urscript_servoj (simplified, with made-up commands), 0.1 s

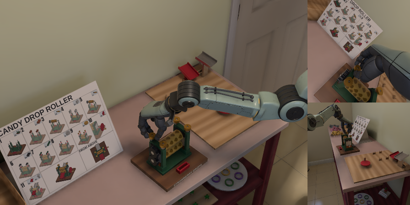R joints -45 29 76 -21 -75 36, 603 439 171, -1 0 -100, 99 15 -1, 16, tips 19 40 148, 32 75 149, 7 74 149, -13 52 67. Torso joints 829. Base. Camera -197 1321 1358, 51 -56 -66, -74 -67 0
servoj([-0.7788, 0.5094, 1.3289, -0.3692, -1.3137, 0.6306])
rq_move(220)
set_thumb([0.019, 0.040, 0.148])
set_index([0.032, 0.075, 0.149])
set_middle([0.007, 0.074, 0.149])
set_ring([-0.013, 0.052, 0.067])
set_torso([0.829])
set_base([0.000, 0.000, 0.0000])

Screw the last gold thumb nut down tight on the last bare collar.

servoj([-0.8360, 0.5767, 1.2168, -0.5346, -1.4281, 0.9708])
rq_move(253)
set_thumb([0.023, 0.068, 0.137])
set_index([0.029, 0.059, 0.144])
set_middle([0.007, 0.062, 0.144])
set_base([0.000, 0.000, 0.0004])
